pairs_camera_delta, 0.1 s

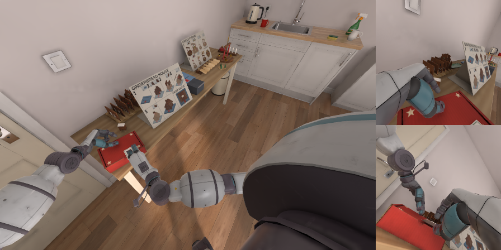R -273 153 704, -49 -14 86, -33 -89 -32, 15, tips 21 41 153, 30 76 154, 5 76 154. L -413 81 777, 56 15 81, 46 76 -46, 12, tips 21 -36 153, 23 -82 155, 9 -55 93. Base. Camera 1507, 0 -66 -75

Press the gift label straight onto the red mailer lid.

R: position x=-3 y=-13 z=-12 rotation rx=-0.1 ry=+0.1 rz=-0.1 grip=+1 thumb thumb_x=+0 thumb_y=+0 thumb_z=+0 index index_x=+0 index_y=+0 index_z=+0 middle middle_x=+0 middle_y=-1 middle_z=+0 | L: position x=+0 y=-6 z=-5 rotation rx=+0.2 ry=-0.4 rz=+0.2 grip=+1 thumb thumb_x=-6 thumb_y=+0 thumb_z=+0 index index_x=+0 index_y=+1 index_z=-1 middle middle_x=+0 middle_y=+0 middle_z=+0 | base forward=+0 left=+0 turn_left=+0.0
